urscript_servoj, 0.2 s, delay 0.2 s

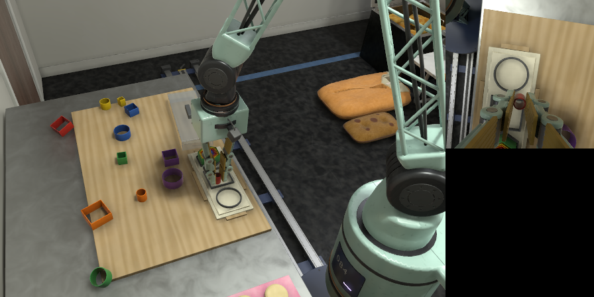R joints 36 17 138 -2 23 55, 412 -287 102, 1 -2 -100, 100 0 1, 19. Torso joints 23. Base. Camera 683 443 925, -27 -68 -68, -93 35 1
servoj([0.6365, 0.2972, 2.4140, -0.0276, 0.4080, 0.9563])
rq_move(227)
set_torso([0.023])
set_base([0.000, 0.000, 0.0000])

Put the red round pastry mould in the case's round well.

servoj([0.6129, 0.2800, 2.4752, -0.0009, 0.3845, 0.9552])
rq_move(241)
set_base([0.000, 0.000, 0.0001])
